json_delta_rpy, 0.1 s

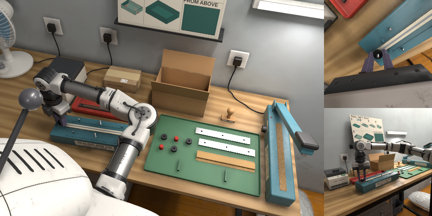R 641 309 78, -1 0 -100, -34 -94 0, 25. Base. Camera 58 -219 945, 66 14 -74, 26 -97 5

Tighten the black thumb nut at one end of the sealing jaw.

{"arm": {"rotation": {"roll": 0.0, "pitch": -0.1, "yaw": -11.8}, "grip": 0.15}}
